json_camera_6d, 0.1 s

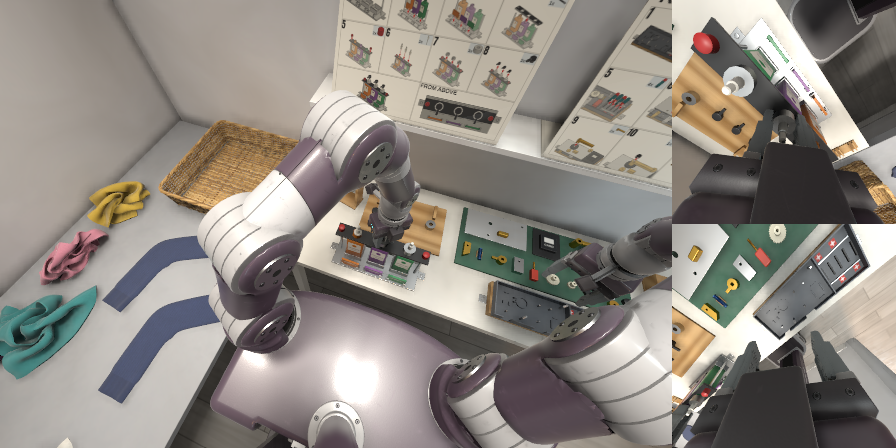R 524 140 618, 0 50 86, 59 70 -40, 74. L 132 44 752, 0 51 86, -95 27 -16, 31. Base. Camera 819, 0 -51 -86
{"right": {"position": [0.524, 0.140, 0.618], "rotation": [0.804, -0.512, 0.302, 0.594, 0.696, -0.403], "gripper": 0.074}, "left": {"position": [0.132, 0.044, 0.752], "rotation": [0.319, 0.816, -0.482, -0.948, 0.274, -0.162], "gripper": 0.031}, "base": [0.000, 0.000, 0.000]}

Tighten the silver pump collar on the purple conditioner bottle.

{"right": {"position": [0.524, 0.140, 0.618], "rotation": [0.804, -0.511, 0.302, 0.594, 0.696, -0.404], "gripper": 0.074}, "left": {"position": [0.131, 0.044, 0.752], "rotation": [0.308, 0.819, -0.483, -0.951, 0.266, -0.157], "gripper": 0.000}, "base": [0.000, 0.000, 0.000]}
